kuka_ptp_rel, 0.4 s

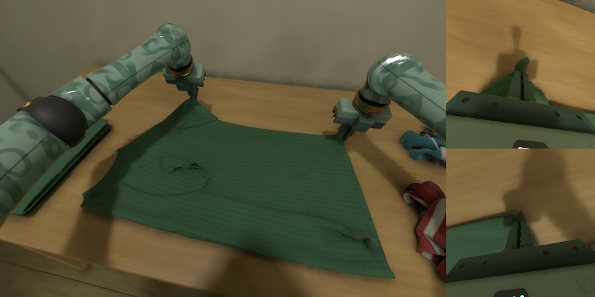R joints 87 30 -66 69 102 -110 70, 668 -237 848, 16 0 -99, -1 -100 -1, 4. L joints 88 26 -61 63 80 -95 63, 744 237 888, 46 3 -89, 5 -100 -1, 3. Torso joints 214. Base. Head 12 48. Camera 200 16 1245, 66 14 -74, 21 -98 0

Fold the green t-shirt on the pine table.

R: PTP_REL {A1 1.22, A2 -6.16, A3 -0.08, A4 -13.28, A5 1.69, A6 -1.73, A7 -5.54}
R: GRIP(0.0)
L: PTP_REL {A1 -0.82, A2 -4.59, A3 -0.27, A4 -10.68, A5 -4.97, A6 8.67, A7 -7.22}
L: GRIP(5.4)
